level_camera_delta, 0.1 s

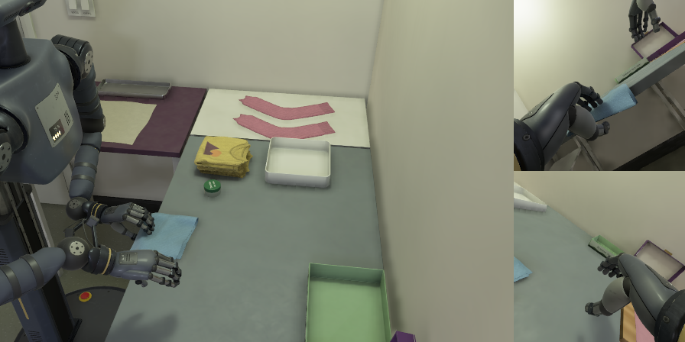R -226 935 806, 36 92 17, 93 -37 6, 72, tips 15 3 124, 21 90 125, 4 90 125, -13 91 122, -27 91 109. L -327 1052 1069, 76 62 -21, -60 79 16, 39, tips 15 -23 124, 21 -77 125, 4 -77 125, -13 -74 121, -28 -75 110. Base. Camera 1042, 1 60 80, 100 -1 0

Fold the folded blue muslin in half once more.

R500500500500500500499t500501500i500500500m500500500r500500500l500502500 L504500499496501492497t500501500i500504500m500504500r500501500l500500500 B500500500
